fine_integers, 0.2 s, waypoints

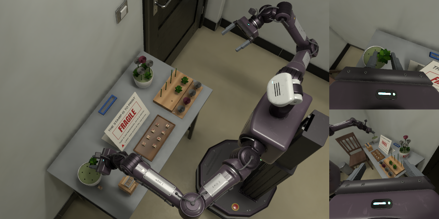R 397 -267 1142, 41 83 -38, 87 -48 -13, 110. L 639 540 956, 69 22 -69, 31 -95 0, 38. Base. Camera 165 786 2565, 19 -37 -91, -84 -53 3
39677,-26693,114189,-19225,-10198,-11801,11000,63866,53961,95551,-27454,-4350,-11730,3815,0,0,0

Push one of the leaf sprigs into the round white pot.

39675,-26684,114189,-19223,-10207,-11813,11000,64212,55710,95463,-27219,-4923,-11615,2632,5,3,1
